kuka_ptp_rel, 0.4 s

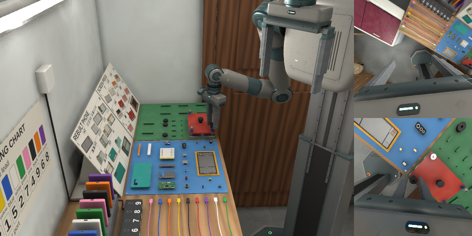R joints -31 4 43 137 -155 113 158, 151 -449 70, -1 0 -100, -8 -100 0, 36. L joints 116 37 -88 112 -64 98 -103, 500 154 562, 0 0 -100, 0 -100 0, 128. Torso joints 939. Base. Camera 1152 577 843, -54 -70 -46, -79 62 -2

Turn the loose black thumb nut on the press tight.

R: PTP_REL {A1 -9.81, A2 12.53, A3 -9.46, A4 0.23, A5 7.35, A6 -10.04, A7 -29.43}
R: GRIP(40.7)
L: PTP_REL {A1 0.02, A2 0.05, A3 0.01, A4 0.05, A5 0.02, A6 0.00, A7 0.01}
